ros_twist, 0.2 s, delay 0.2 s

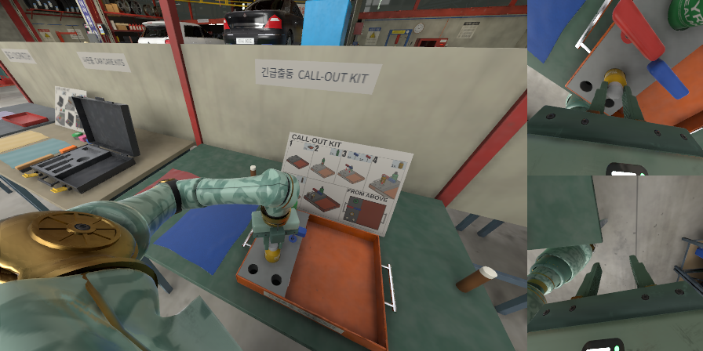R 423 -437 229, 0 0 -100, 40 -92 0, 50. L 367 210 104, -1 1 -100, 73 -69 -1, 26. Base. Head 40 38. Camera 142 56 561, 60 51 -62, 64 -77 0

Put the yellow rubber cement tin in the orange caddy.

right_twist: {linear: {x: 0.000, y: 0.000, z: 0.000}, angular: {x: 0.00, y: 0.00, z: 0.00}}
right_gripper: {position: 0.050}
left_twist: {linear: {x: -0.001, y: 0.005, z: -0.013}, angular: {x: 0.00, y: 0.00, z: 0.00}}
left_gripper: {position: 0.000}
cmd_vel: {linear: {x: 0.000, y: 0.000}, angular: {z: 0.00}}
head: {pan: 0.00, tilt: 0.00}
